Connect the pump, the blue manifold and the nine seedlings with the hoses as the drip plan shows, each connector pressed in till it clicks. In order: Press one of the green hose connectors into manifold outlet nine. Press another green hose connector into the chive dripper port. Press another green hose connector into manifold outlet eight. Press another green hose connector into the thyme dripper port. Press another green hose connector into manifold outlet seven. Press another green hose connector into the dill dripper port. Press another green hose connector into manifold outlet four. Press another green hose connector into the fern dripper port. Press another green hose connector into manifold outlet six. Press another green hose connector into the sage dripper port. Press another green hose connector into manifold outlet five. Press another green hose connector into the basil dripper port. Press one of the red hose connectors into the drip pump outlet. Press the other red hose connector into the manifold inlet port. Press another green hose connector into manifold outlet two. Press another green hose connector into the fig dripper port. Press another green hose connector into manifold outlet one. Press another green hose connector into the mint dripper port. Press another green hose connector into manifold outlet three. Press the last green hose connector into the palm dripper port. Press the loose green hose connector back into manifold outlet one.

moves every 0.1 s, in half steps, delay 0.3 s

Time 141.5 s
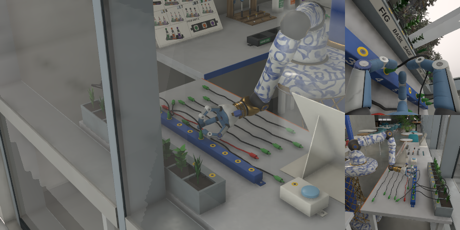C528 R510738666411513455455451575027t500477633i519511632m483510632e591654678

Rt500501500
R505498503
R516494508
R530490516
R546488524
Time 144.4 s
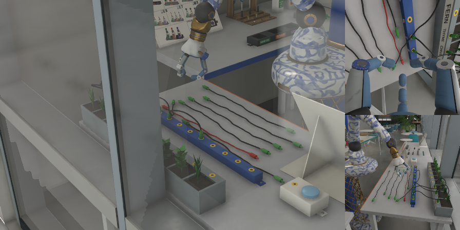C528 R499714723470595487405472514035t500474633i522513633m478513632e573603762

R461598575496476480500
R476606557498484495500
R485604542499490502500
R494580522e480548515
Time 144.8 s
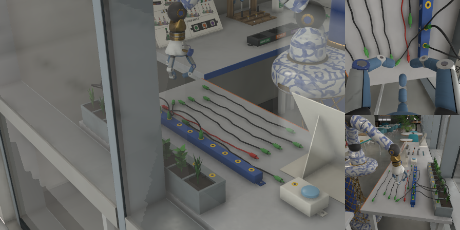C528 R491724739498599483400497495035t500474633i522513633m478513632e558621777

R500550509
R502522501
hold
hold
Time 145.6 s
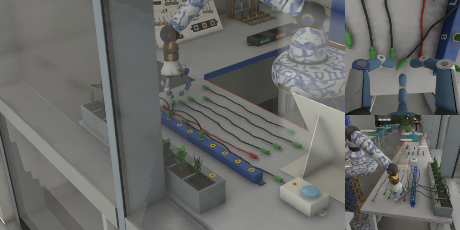C528 R488747748502598482401499487035t500474633i522513633m478513632e549638782

R492538490t500504500i496498500m503498500
R500526500t500501499i498499499m502499499
R502520501t500500501i500500501m500500501
R503514499t500503501i497498501m502499502
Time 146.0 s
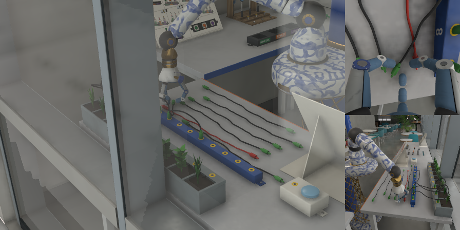C528 R484753744499598482400500505031t500476632i520512632m479512632e546641777

hold
R505512498t500505501
Rt500504500i497499501m502499502
R507512499t500504500i496499501m502498502
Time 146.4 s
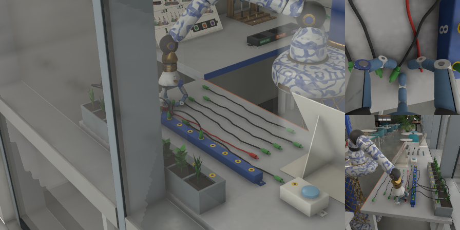C528 R484756744498598482400499506026t500478632i518510631m483510630e545643777

Rt500504500i497499501m502498502
R506512496t500504500i497499501m502498502
Rt500499500i496498501m497500502
hold
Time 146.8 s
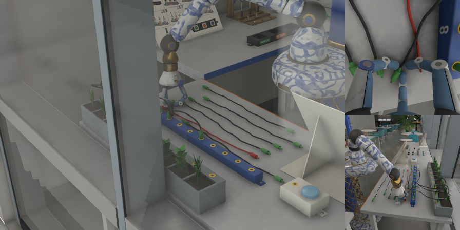C528 R485756744497598481400498506016t500484633i514507632m487509631e546643778

R505512498i497498501
Ri496499501
Ri496499501m497500502
Ri496498500
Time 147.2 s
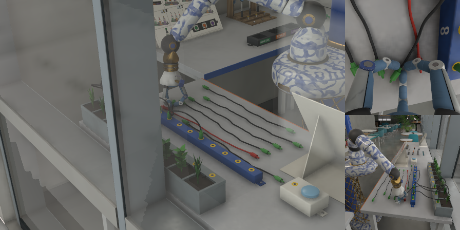C528 R485756744497598482400498506012t500484633i510505632m488509631e546642778

Ri495498500
Ri495497500
hold
Ri500500499
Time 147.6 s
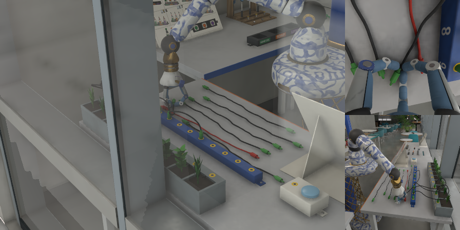C528 R485756744497598482400498506009t500484632i506504633m488509630e546642777

Rt500504499i496498497m502497500
Rt500507496i492495492m506494496
Rt500509495i489493490m509493494
R501504498
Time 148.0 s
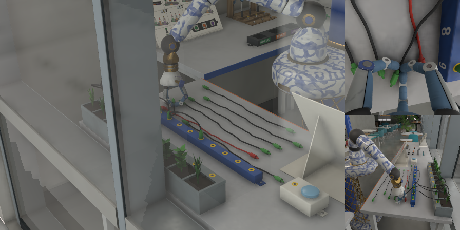C528 R485756744497598482400499506006t500484632i503502632m488509630e546642777

R501498498t500508496i489493491m507495496
R501494498
R501486498t500509495i488493490
R502478501i488492490m507495495
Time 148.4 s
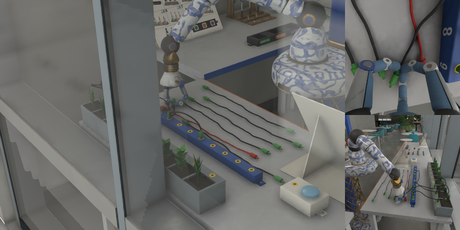C528 R486756744498598482400499506002t500486631i503502631m491506629e546643777

R502470501t500509495
R500460500m508495494
R499442497t500500501i501500501m498500503
R496410494501502498500m501498503e523454502
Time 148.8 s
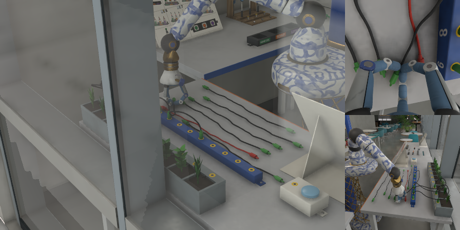C528 R486754744498598482400499506002t500487632i503502632m491506630e546641777

R495384487501506498500m502498502
R490374478502510496500m504497501
R485376462499518497500m505497499
R479380446499528502500m505497499
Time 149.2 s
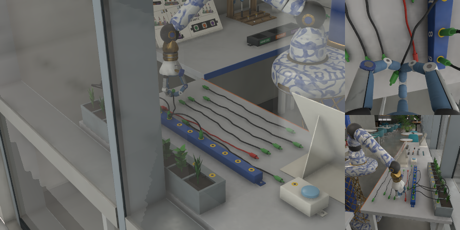C528 R485741743498598482400499507004t500486633i503503633m490506632e550633777

R475392431494538513500m506497499
R469410415489548528500i498500499m506497499
R464430406483552543500m506497499e549440456
R462444396474550552500t500504498i494499496m505497495
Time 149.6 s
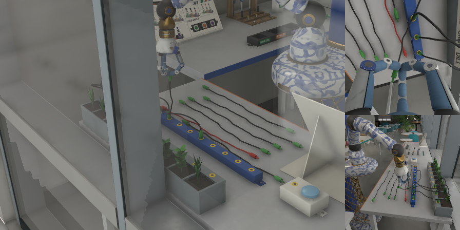C528 R482716736496598482402499519002t500486633i505502634m493504634e556621772

R461456394463546556500t500507496i489496492m510495491
R459466393453544553500t500510493i485494487m514493486
R459476393447538553500t500507495i486495489m513494489
R459484393441532552500t500503499i493498495m507497495
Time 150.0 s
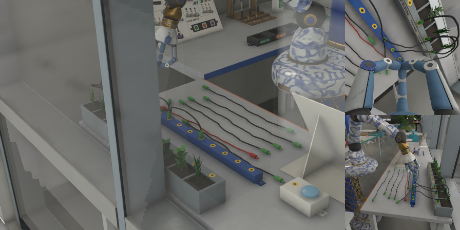C528 R476701720469593479414483549001t500487633i507501634m495503635e565610761

R458490395439522556500t500500501i496500498m503499497
R458500401446512561500t500499500i497500498
R460522411454506560500t500500499m503499497
R467556428469502547500
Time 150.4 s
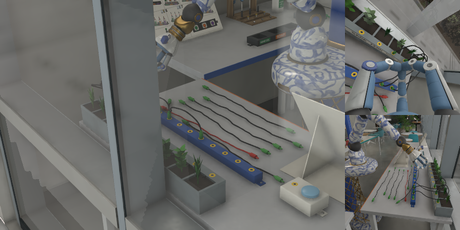C528 R465693694428560465444480580000t500490631i506500633m495501633e570606742

R478590448481500531500
R489616471491498516500t500501500m503498497
R496616489
R500588500
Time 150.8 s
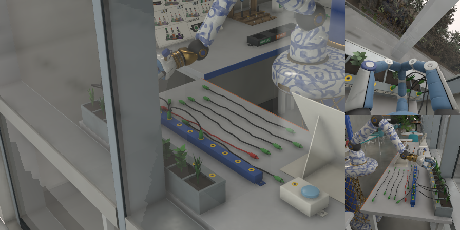C528 R456696675412518457454489588000t500489631i506501633m494502633e559623725

R501552503t500503501i500501500m500500499
R502524501t500504501
Rt500504501
Rt500505500
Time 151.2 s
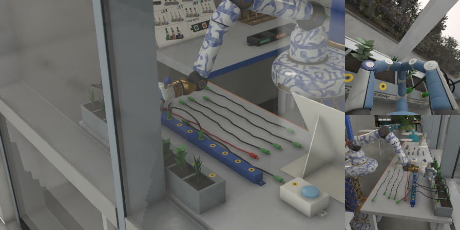C528 R454717671411510455455490588000t500489632i506501633m494502633e550642720

Rt500501499i499499498m500499498
Rt500502498i497498497m502498497
Rt500502498i497497497m503497497
hold
hold
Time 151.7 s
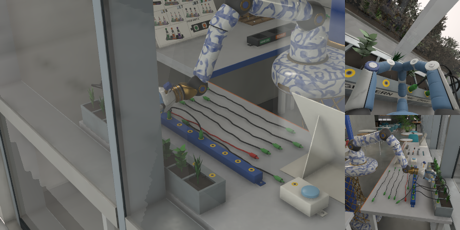C528 R455720671411510455455490588000t500492633i507503633m493503633e549645720

R502478501t500501499i499498498m501498499
R505452503t500500499i501499498m500499499
R511412510t500493500i508503499m493503500
R517384516503500499500t500486502i514507500m486507500
R527378532510500492500t500484502i516509501m484509501
R538394551521500483500t500488501i511507501m489507501
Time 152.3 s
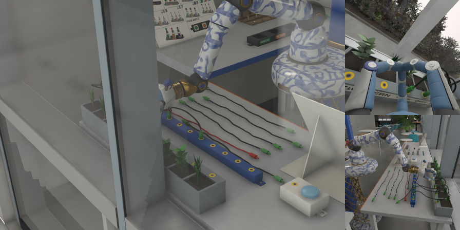C528 R455715671411510455454490588000t500492632i507503633m493503632e551641721

R546442576541496468500t500494499
R550490598560492455500t500498499
R549518613568484448500t500500499i500501500
R545528618567478445500
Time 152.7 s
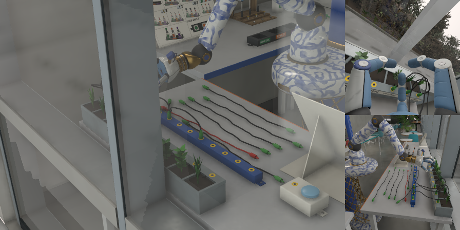C528 R461693678412518456454486588032t500476634i522511633m478511633e562618728

R534526613558476450500
R526518600547474456500i499500500m501501500e479510627
R525518593538472456500e472524608
R528528601536462446500m501500499e457546597
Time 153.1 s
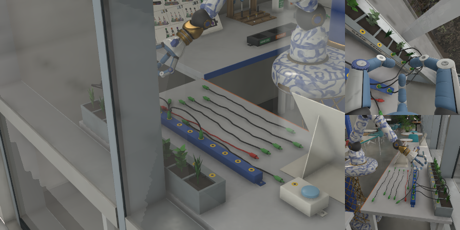C528 R471696699429562466437468571036t500474633i523512633m477512633e573604744

R526542616532454440500e442568588
R527562618522450442500e436582576
R526580611513452453500e440586563
R522602591506462472500e455578554
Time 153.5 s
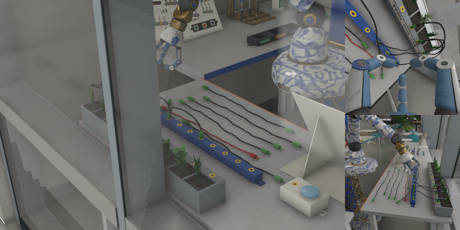C528 R478701720459589478416473546035t500474633i522512633m477513633e568608766

R517620572503474488500
R513630543502486496500
R505626522
R501600507
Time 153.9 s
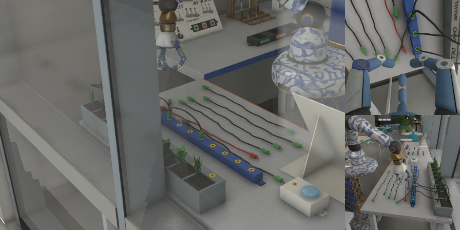C528 R484717743495598482401498514035t500474633i522512633m478513632e557624780

R501566503
R502530501499500502500
hold
R500500500
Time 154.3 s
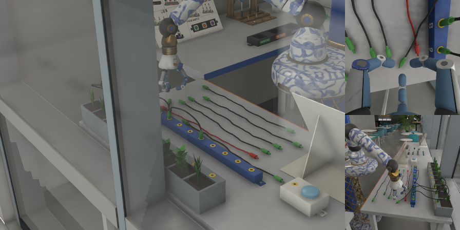C528 R485742749499598482400500508035t500474633i522512633m478513632e551636783

hold
hold
R482522492502496501500i499500500m501500500
R466542482502492501500t500503499i495498498m504498499
R472548485t500502500i498499500m502499500
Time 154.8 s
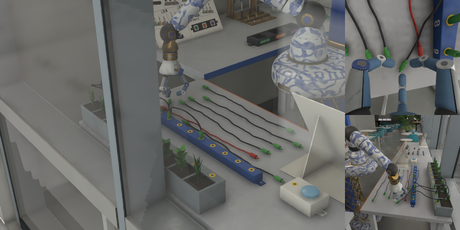C528 R485746749498598482400499508035t500474633i522512633m478513632e550638784

R490536493t500502499i498499499m502499499e486536498
R500526500t500504498i495497497m505497497
R500522500t500503501i496498501m503498501
R500514500t500503501i498499502
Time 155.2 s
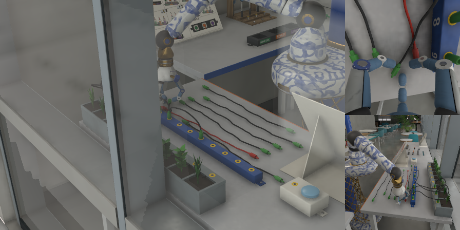C528 R481752747499598483400500505031t500476632i520512632m480512632e545646780

R504510500t500503502i499501504m502499503
Rt500504500i498500502m502499502
R504512500t500504500i497500502m502498502
R504512500t500505500m503498502
